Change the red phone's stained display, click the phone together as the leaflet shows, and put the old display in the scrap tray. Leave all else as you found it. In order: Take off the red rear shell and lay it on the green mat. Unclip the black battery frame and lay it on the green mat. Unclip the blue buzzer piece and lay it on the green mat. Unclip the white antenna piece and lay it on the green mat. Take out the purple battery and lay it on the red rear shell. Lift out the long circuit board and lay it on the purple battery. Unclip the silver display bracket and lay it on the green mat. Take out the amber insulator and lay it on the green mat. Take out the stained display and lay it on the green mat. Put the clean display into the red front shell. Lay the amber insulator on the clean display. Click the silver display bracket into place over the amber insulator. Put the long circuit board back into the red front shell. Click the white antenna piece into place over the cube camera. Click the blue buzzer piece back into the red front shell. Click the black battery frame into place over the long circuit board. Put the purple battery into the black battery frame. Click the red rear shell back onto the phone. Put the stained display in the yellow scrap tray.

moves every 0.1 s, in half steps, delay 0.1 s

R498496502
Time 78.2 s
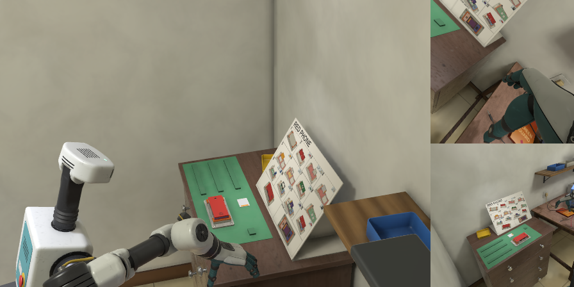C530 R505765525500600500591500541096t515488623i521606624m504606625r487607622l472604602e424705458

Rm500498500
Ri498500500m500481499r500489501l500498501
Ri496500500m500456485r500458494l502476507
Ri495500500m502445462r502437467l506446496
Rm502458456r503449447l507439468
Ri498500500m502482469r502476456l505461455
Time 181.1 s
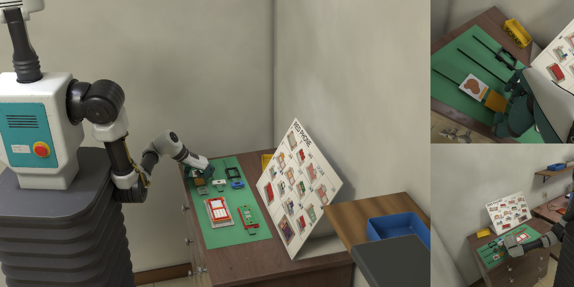C530 R477796684501600500598499520026t516518607i516575608m506544574r490540566l478539560e429743602

hold
hold
hold
hold
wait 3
R498504498500498500500
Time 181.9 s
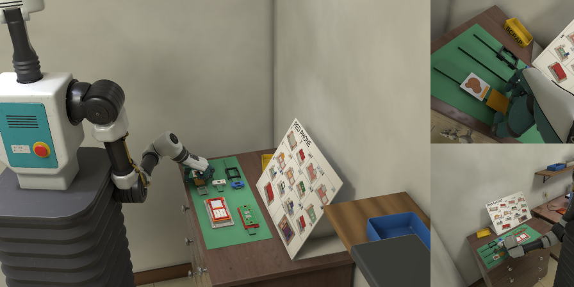C530 R477797684501600500598499520026t516518607i516575608m506544574r490540566l478539560e429743602

R498510498
R498510498500498500500
R500504500
hold
R498498500
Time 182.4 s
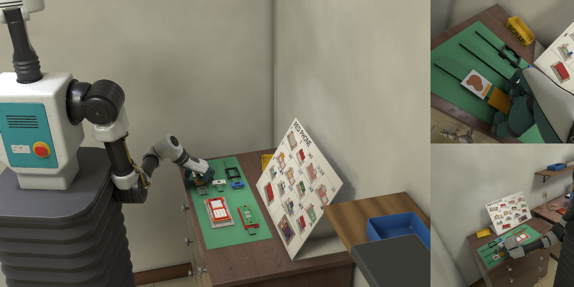C530 R477799684501600500598499522026t516518607i516575608m506544574r490540566l478539560e429743602

Rt501505500i501495500
hold
Ri501495500
Ri500497500
hold
Rt500497500
Rt499498499i500498499m500500498r500500498l501501498
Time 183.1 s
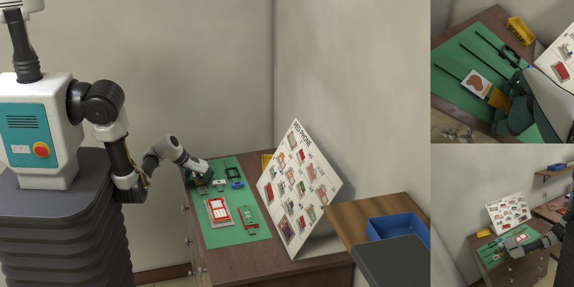C530 R477799684501600500598499522019t517523607i517570608m506544574r490540566l478539560e429743602

Rt500500499i501496499m500500497r500500497
Rt500502499m500500497l501500497
Ri500498500m500500497r500500497l500500498
Rt500502500i500498500m500500497l500500498
R498496500r499501498l500501498
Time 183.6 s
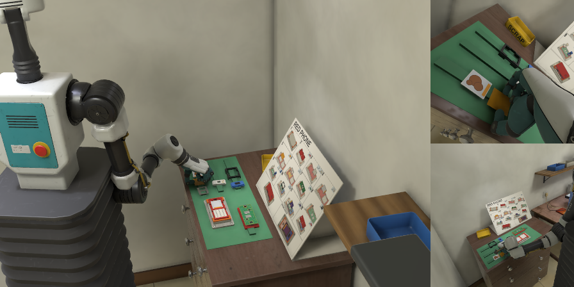C530 R477799684501600500598499522019t516522606i517568607m506544570r491540563l479539557e429743602

R500486498
R503474492
R512466469
R520466440
R531478417
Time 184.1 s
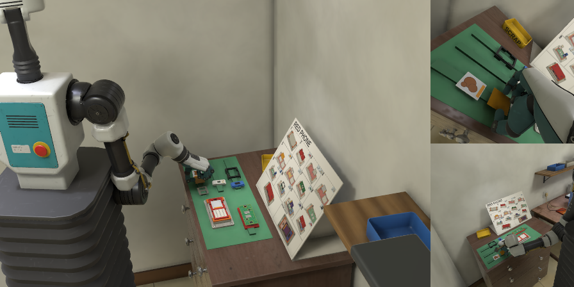C530 R479795681501600500598499521018t516523606i517568608m506544568r490541561l479540555e430743598

R537490404
R540496396500502500500
R540496398
R537498406
R531498419
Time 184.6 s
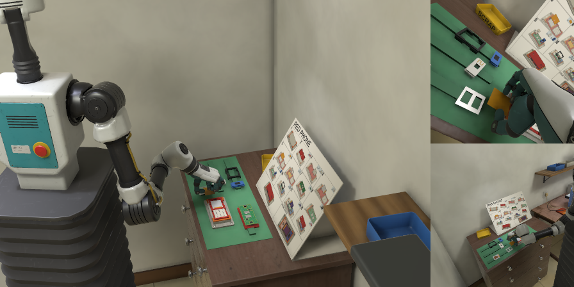C530 R489792656501600501598499521018t516523606i517568608m506544568r490541561l479540555e443741573

R522502442
R512506467
R504504486
hold
hold
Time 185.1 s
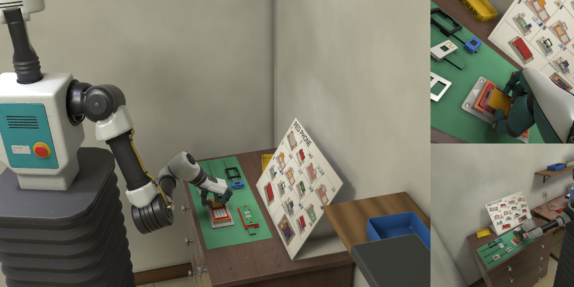C530 R494793642501600501598499521018t516523606i517568608m506544568r490541561l479540555e452735559

hold
hold
hold
R499500504
hold
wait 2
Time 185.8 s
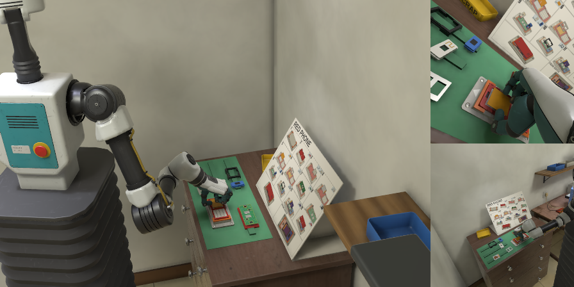C530 R494794643501600500598499521018t516523606i517568608m506544568r490541561l479540555e452735559

R500500502
R500504502500498500500
R500506502
R498506502
R498504502
R498502502
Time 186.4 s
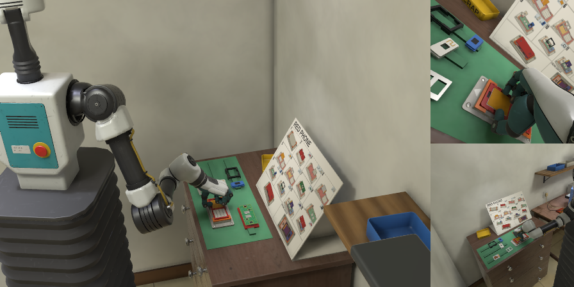C530 R494795643501600501598499521018t516523606i517568608m506544568r490541561l479540555e451735559

Rt500500501i500499500
Rt500499500i500501500
Rt500496500i500503500
Rt498494501i499505500
Rt498493501i499507500m500500503r500500502l500500502
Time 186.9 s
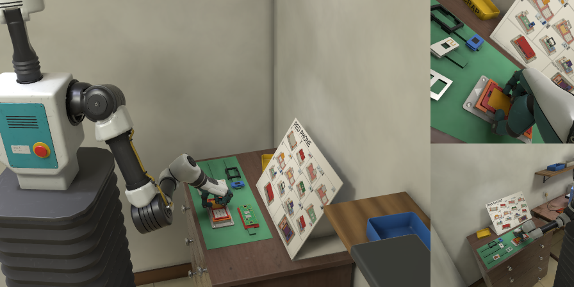C530 R494795643501600501598499521020t516522605i517570608m506544568r490541561l479540555e451735559

Rt498494502m500500504r500499503l500499503
Rt501499500m500500504r500499504
Ri500501500m500500503r500500502l501499502
Rr500500502
Rt502501500l500500501
Rm500500501l500500501
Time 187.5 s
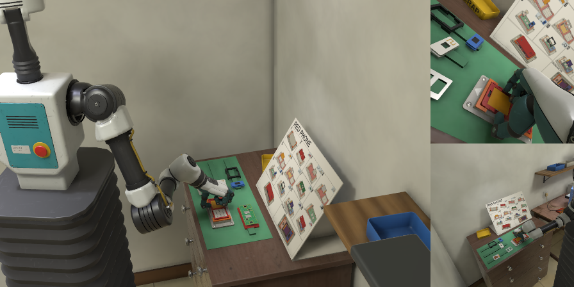C530 R494796643501600500598499521027t515518607i516576608m506544574r490540565l479539559e451735559

Rr500500501
hold
R500496502
R497488504
R492480511
R481480536
R468486562500498500500
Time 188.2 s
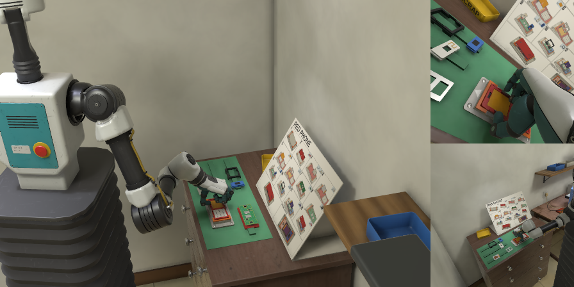C530 R494793644501600500598499521027t517518607i516576608m506544574r490540566l478539560e451735560

R459492581498496500500t499500500
R454498589498496500500
R456504585
R464510572500496500500
R478516544
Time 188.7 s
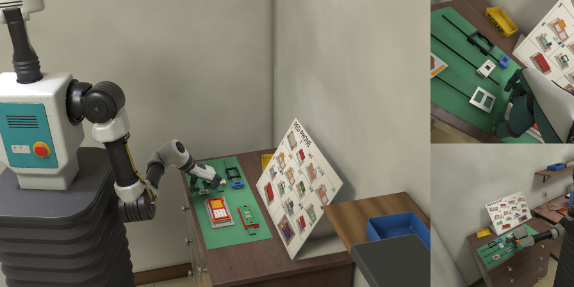C530 R483793665501600500597499524027t516518607i516576608m506544574r490540566l478539560e437743580

R489520519
R496514503
hold
hold
hold
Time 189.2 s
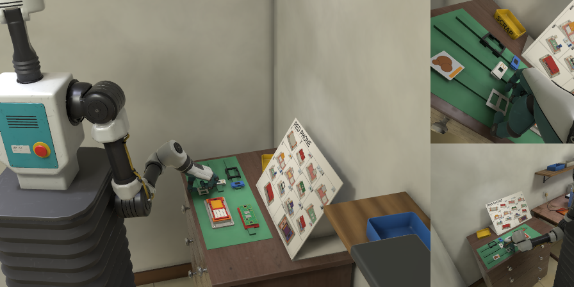C530 R481797669500600500597500525027t516518607i516576608m506544574r490540566l479539560e433744586

R498498500
R498502500
R500508500
R500508500
R500506500
R498502500
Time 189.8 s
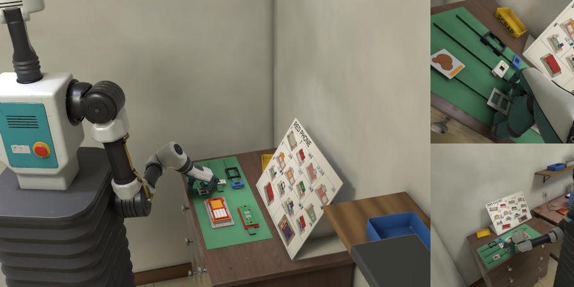C530 R481798669500600500597500525027t516518607i516576608m506544574r490540566l479539560e433744586

hold
hold
Rt501505500i501495500
hold
Ri501495500
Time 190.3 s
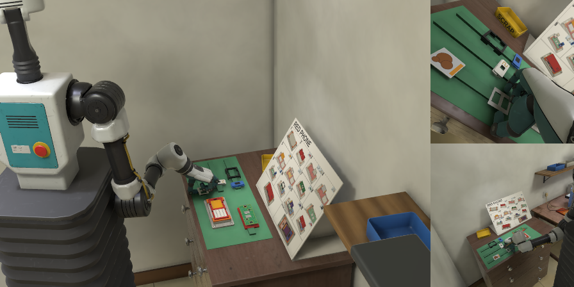C530 R481799669500600500597500525023t516520607i517573608m506544574r490540566l479539560e433744586

Ri500496500
hold
Rt500497500i500499500
Rt499499499i500498499m500500498r500500499l500500499
Rm500500497r500500497l501500497
Rt500502499i500497499m500500497
Rm500500497r500500497
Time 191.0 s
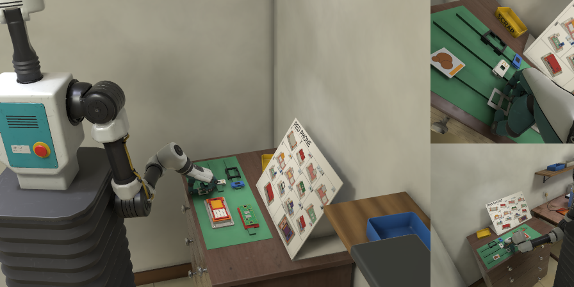C530 R481799669500600500597500525020t516522606i517568607m506544573r490540565l478539559e433744586

Rm500500497r500501498l500501498
Ri500497500r500501498
hold
R498492500m500500499r500501499
R500482498
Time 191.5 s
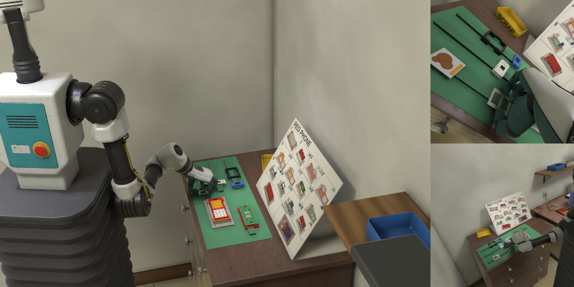C530 R481799669501600500597499525019t517522606i517568608m506544569r490541561l479540555e433744586

R506472487500502498500
R517466464
R528470439500502500500
R539482420500504500500
R540494414500506500500
